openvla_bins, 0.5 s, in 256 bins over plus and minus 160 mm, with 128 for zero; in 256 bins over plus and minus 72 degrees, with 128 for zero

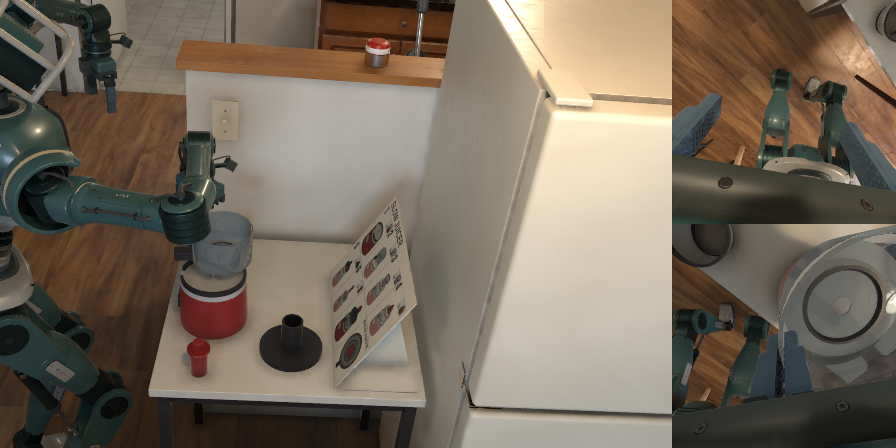R -319 -3 1771, -9 82 57, 82 38 -43, 4. L -594 -318 1904, -9 82 56, 59 49 -64, 110. Base. Camera 1260, 9 -82 -56

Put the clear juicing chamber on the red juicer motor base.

118 135 120 127 135 133 0 128 128 128 128 128 128 255 128 128 128
